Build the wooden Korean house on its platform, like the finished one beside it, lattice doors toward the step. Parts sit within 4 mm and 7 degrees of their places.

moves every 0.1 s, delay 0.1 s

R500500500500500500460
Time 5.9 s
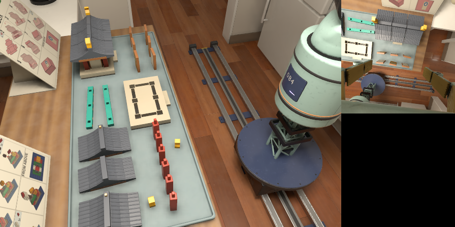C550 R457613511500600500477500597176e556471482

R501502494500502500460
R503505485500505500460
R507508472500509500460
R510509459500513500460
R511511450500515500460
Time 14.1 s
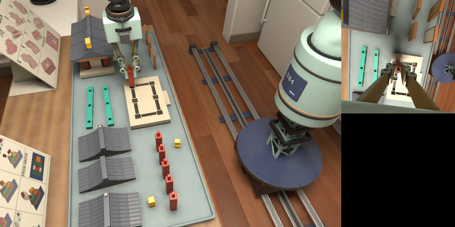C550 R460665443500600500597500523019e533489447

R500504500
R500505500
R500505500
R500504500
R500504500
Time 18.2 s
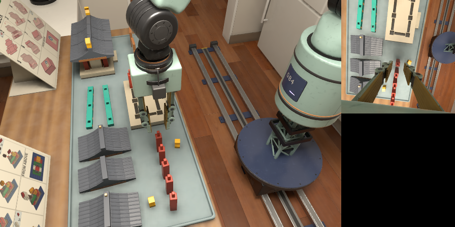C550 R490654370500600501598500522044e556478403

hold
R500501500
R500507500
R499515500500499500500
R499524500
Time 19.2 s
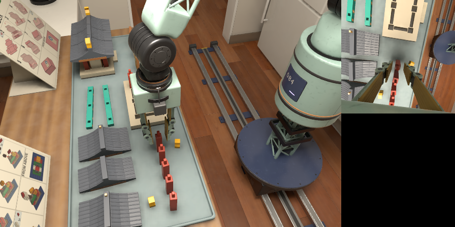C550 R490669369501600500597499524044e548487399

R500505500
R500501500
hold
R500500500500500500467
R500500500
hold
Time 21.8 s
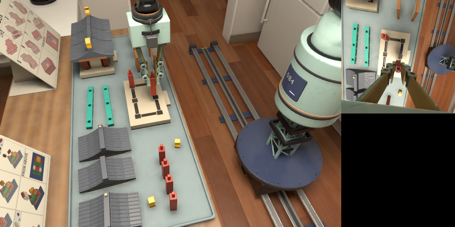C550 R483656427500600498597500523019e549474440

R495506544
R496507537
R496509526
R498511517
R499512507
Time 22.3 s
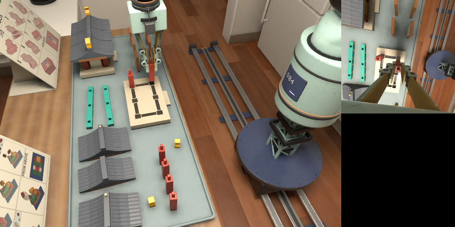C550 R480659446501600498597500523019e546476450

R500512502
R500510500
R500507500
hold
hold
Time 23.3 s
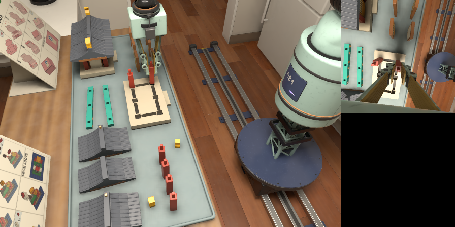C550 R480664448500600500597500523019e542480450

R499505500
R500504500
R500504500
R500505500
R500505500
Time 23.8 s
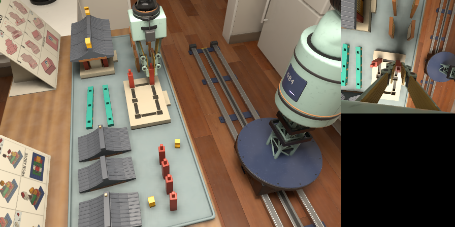C550 R480667448500600500597500522019e541481450

R500505500
R500504500
R500505500
R500505500
R500504500
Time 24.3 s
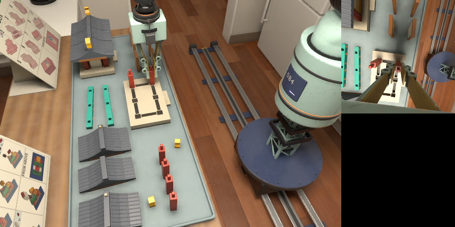C550 R480670448500600500597500522019e539483450

R500502500
hold
hold
R500500500
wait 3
R500500500500500500521
hold
hold
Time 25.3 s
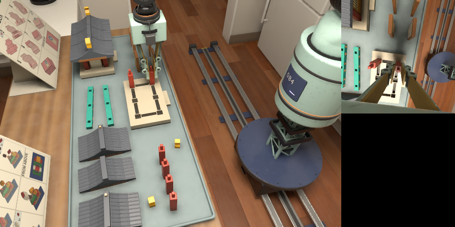C550 R480670448500600500597500522020e538483450

hold
hold
hold
R500500497
R501498489
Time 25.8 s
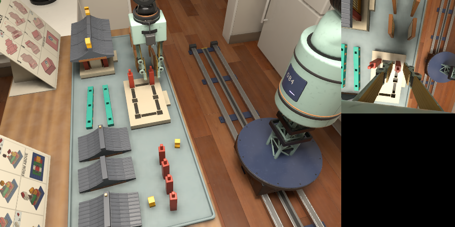C550 R480670448500600500597500522040e538483450

R503496477
R505494463501501500500
R507494453501502500500
R507493449500502500500
R507491449499502500504
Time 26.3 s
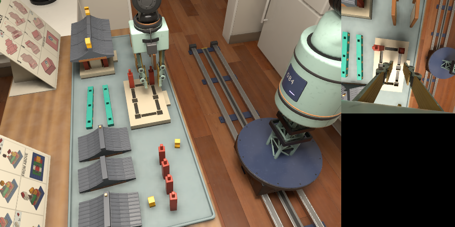C550 R482668431500600501598500520040e541481440

R507490449
R507490449499501500500
R506490449499502500500
R506490449498502499500
R507490450
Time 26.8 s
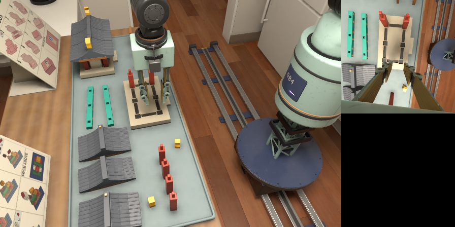C550 R486662403499600502599500517044e548479422

R507491450498501499500
R507491449498502500500
R506492450498502500500
R507492450499502500500
R506493452
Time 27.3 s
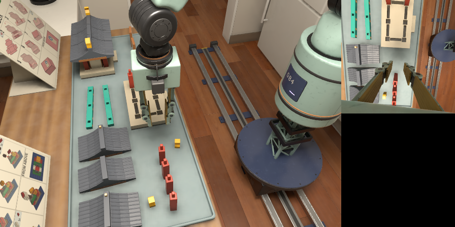C550 R490657376500600501599500514044e554478407

R506494456498501499500
R504495465498501499500
R503497476498501500500
R502499486
hold
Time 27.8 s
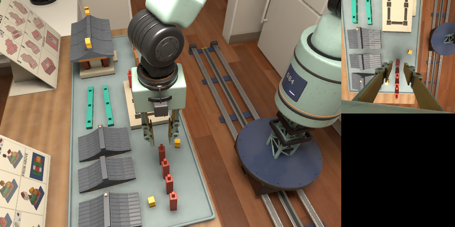C550 R493655357500600501599500512044e558480396

R499500499
hold
hold
R500507500
R500515500
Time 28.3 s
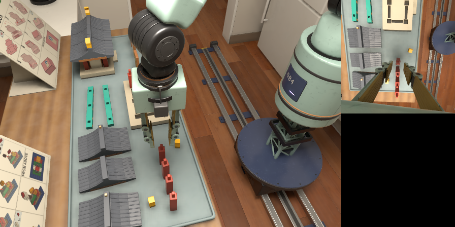C550 R493655356500600500599500512044e558480396

R500525500
R501530501
R501529501
R501523501
R500515500
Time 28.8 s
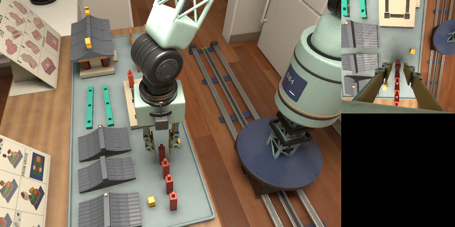C550 R493668357500600500599500512044e552487392

R500510500
hold
hold
hold
R500500500500500500467
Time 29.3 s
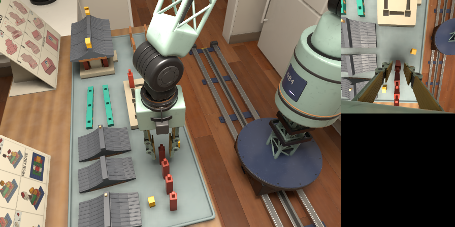C550 R493672357500600500599500512044e550490391

hold
hold
hold
hold
hold
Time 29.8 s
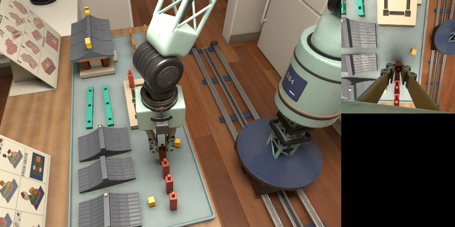C550 R493672357500600500599500512019e550490391

R500498500
R500487500
R499475501
R497472508
R492477518
R487483532500499499500
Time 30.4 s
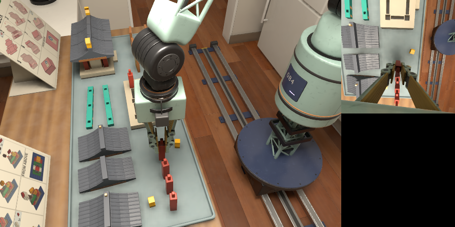C550 R492663358499600500599501512019e554484394

R482485542500498499500
R480489547500498500500
R479492548501498500500
R479494548502497500500
R479496548
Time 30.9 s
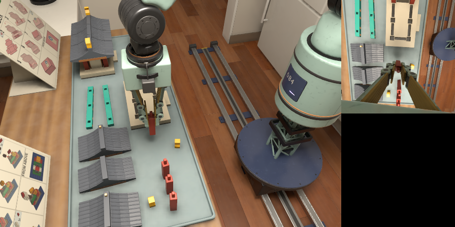C550 R483656379500600498599500515019e551480410

R480498548502498501500
R480500549501498501500
R480501548501497501500
R480503547
R482505542502498501500
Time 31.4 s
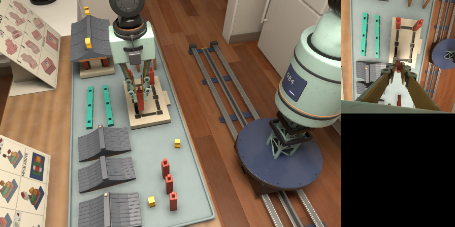C550 R472655405501600498598500520019e545480426

R484507536
R489510525502499501500
R493511516
R497514507
R499515502
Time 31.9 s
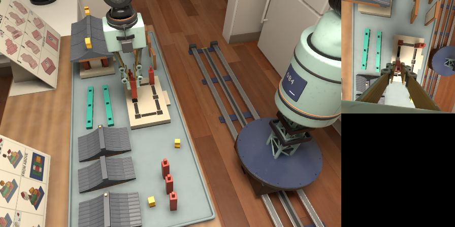C550 R465659422500600499597500522019e539484435

R500513499
R500507499
R500502500
hold
hold
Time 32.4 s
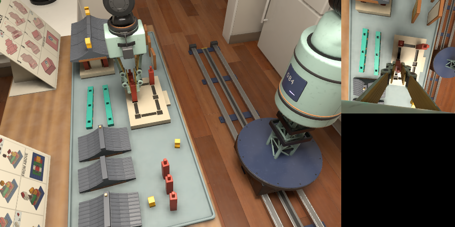C550 R464665423500600500597500522019e536487434

hold
R500501500500499500500
R501503500
R501504500
R500505500
R500506500
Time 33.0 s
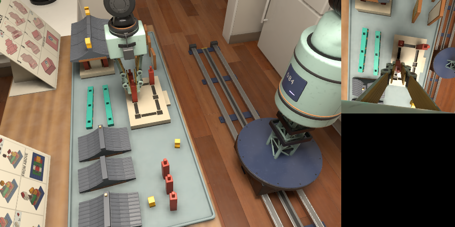C550 R465666423500600500597500523019e536488434

R500506500
R500506500
R500505500
R500506500
R500506500
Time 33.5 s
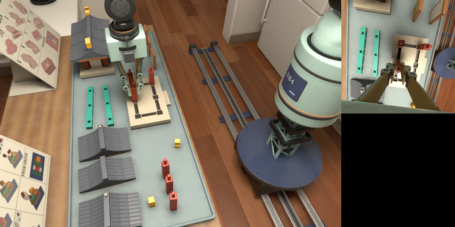C550 R464669423500600500597500523019e534489434

R500505500
hold
hold
hold
R501500500500500499521
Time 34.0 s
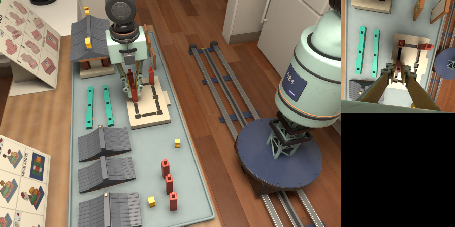C550 R464670423499600500597501523019e533490434

hold
hold
hold
hold
hold
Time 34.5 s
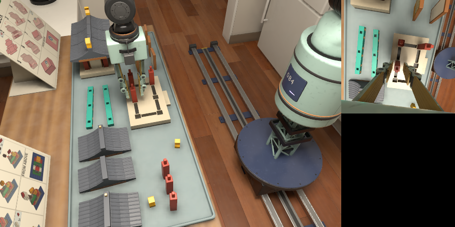C550 R465670423500600500597500523040e533491434

R499494500
R499485500
R500476500
R501472500
R502473495
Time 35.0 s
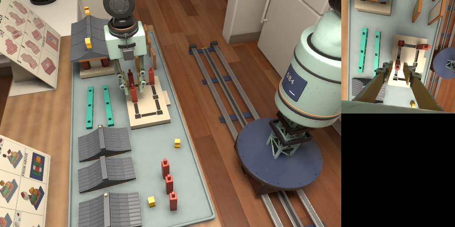C550 R465663423500600500597500523040e538485435

R505477487500499500500
R509484474
R515488462500498500500
R518492454500498499500
R519494451500498499500
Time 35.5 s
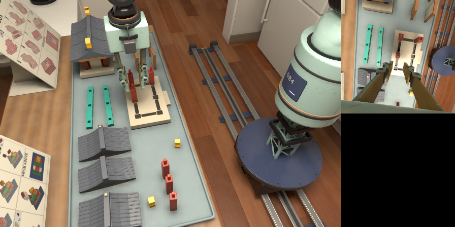C550 R469654413499600500597501525040e545480429

R519496450500497499504
R520499450499497499500
R520500450499498499500
R519502451499498500500
R519503450499497500500
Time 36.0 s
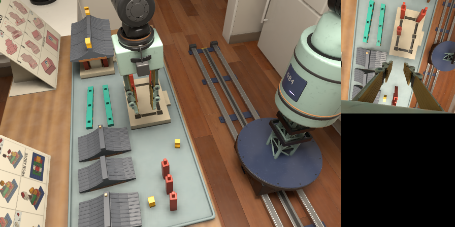C550 R480652383500600501596500529044e553478410

R520503450498497499500
R519503450498498499500
R519504451498498499500
R518504453498498499500
R516503459499498499500
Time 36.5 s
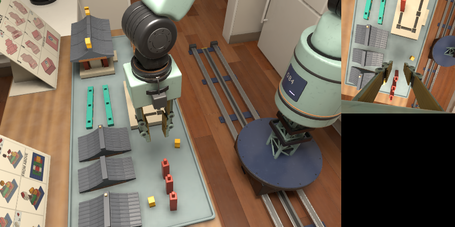C550 R490653359500600501594500533044e557480397

R513502469
R508502478498499500500
R504501488
hold
hold
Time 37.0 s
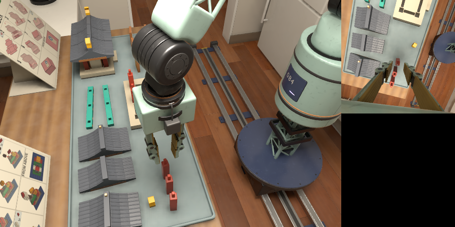C550 R496654344500600501594500535044e561482388

hold
hold
R500507500
R500515500
R500525500
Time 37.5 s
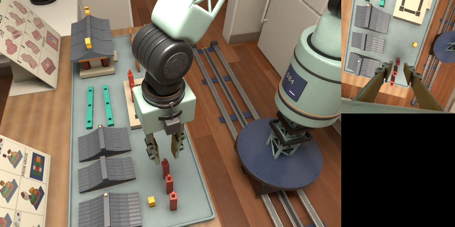C550 R496655344500600500594500535044e560482388

R499530501
R499528500
R500523500
R501514500
R500510500
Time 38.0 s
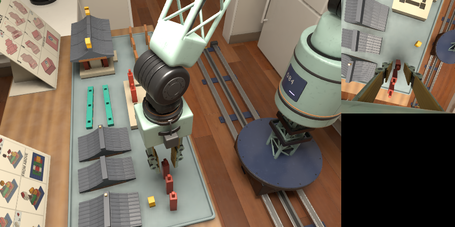C550 R496669344500600500594500535044e554490384

hold
R500501500
hold
R500500500500500500467
hold
hold
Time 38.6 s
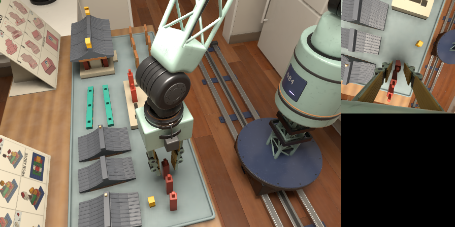C550 R496672344500600500594500535044e553491384

hold
hold
hold
R500498500
R500487500
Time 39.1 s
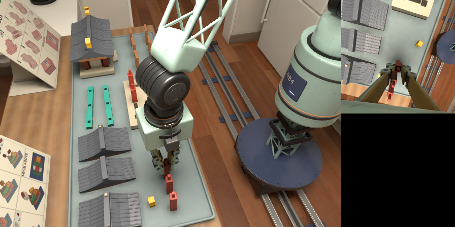C550 R496672344500600500594500535019e553491384

R500475502
R499472510
R498478520500501500500
R496483534500502499500
R494485546500502499500
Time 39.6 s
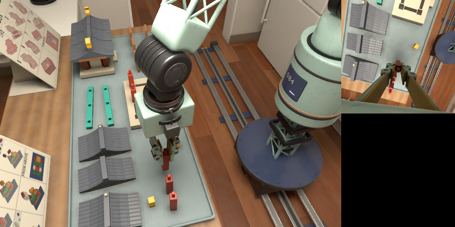C550 R495661348499600500594501535019e557484389

R493488552501502499500
R494491552501502499500
R494493552502503500500
R493495553502503500500
R493497553502502500500
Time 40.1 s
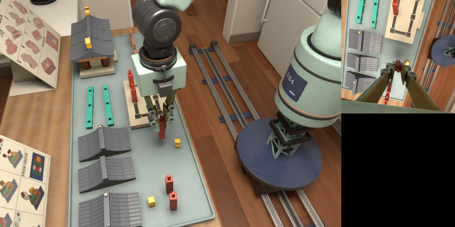C550 R492655375500600498595501531019e556476407

R493498553502502500500
R493501552502502500500
R493502552502502500500
R493503552502503500500
R494504552502503500500
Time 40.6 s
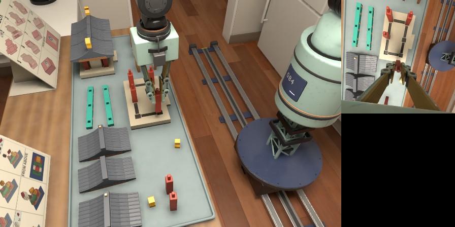C550 R488654403500600498596501527019e553473424

R494506547502502500500
R494508539
R496510528502501500500
R498511518
R499514508
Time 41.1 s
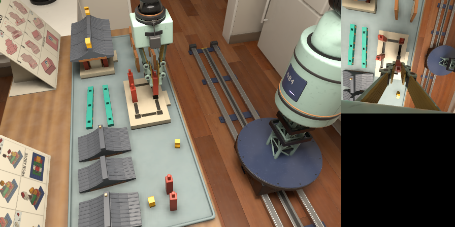C550 R485658427500600499597500523019e548475438

R499516502
R499513500
R500507500
hold
R500501500
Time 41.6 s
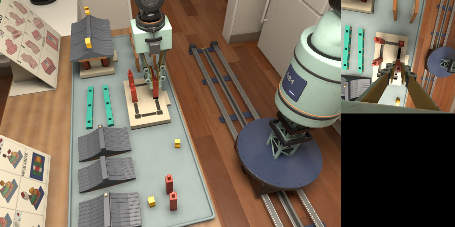C550 R485664428500600500597500523019e545478437

hold
hold
R500501500500501500500
R500503499
R500505499
R501505499
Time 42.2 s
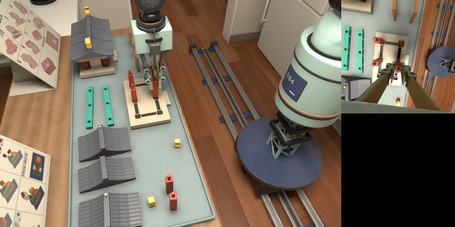C550 R485665428500600500597500522019e544479437

R501504500
R500504500
R500505500
R500505500
R500504500
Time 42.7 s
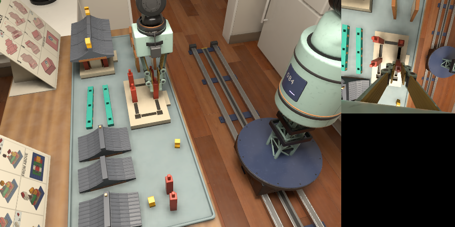C550 R485668427500600500597500522019e543480436

R500504500
R500505500
R500505500
R500504500
hold
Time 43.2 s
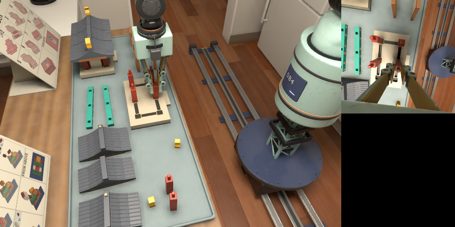C550 R485670427500600500597500522019e541482436

hold
R500500500
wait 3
R500500500500500500521
hold
hold
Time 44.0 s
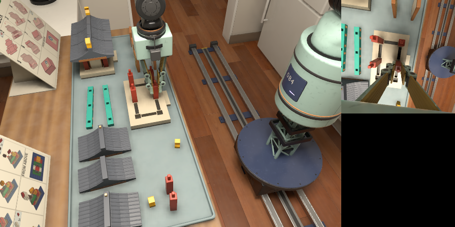C550 R485670427500600500597500522022e541482436

hold
hold
hold
R501500497
R502499488
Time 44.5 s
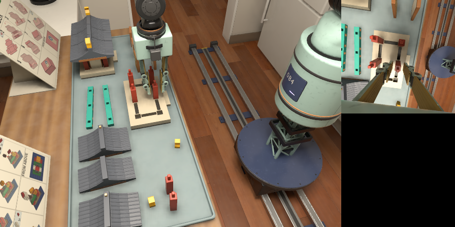C550 R485670427500600500597500522040e541482436

R503497476
R505495461
R507493451
R508492447
R507491447499501500504
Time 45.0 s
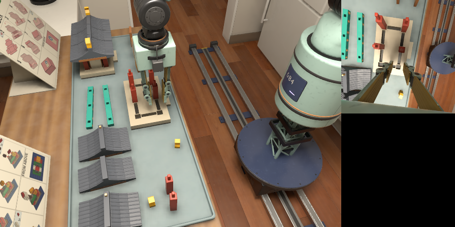C550 R487668409500600501597500522040e544481426

R507490447
R507490447
R507490447
R507490447
R507489446
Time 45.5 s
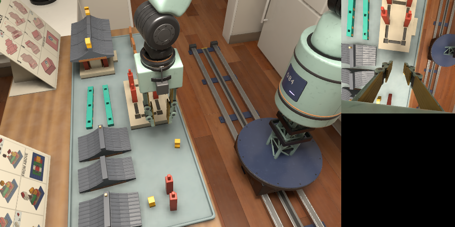C550 R491663381499600501598500521044e551480408

R508490447
R507491447
R507491447
R507492447498501499500
R507493449
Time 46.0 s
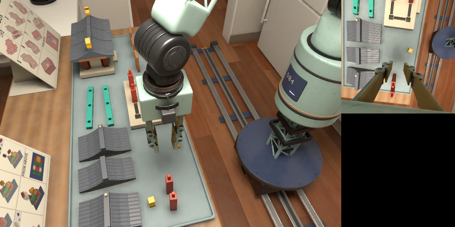C550 R496657352500600501598500521044e558481393

R505495455
R505496463
R503497475
R502498486
R500499494
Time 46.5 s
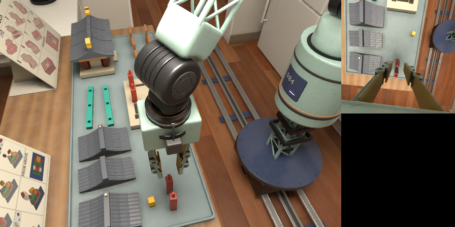C550 R499654332500600501598500520044e562484381

hold
hold
hold
R500507500
R500515500
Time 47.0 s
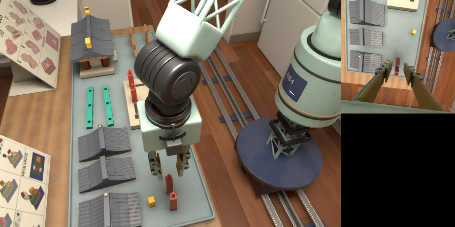C550 R499655331500600500598500521044e562485381

R500525501500499500500
R500530501
R500529500500499501500
R500524500
R500515500
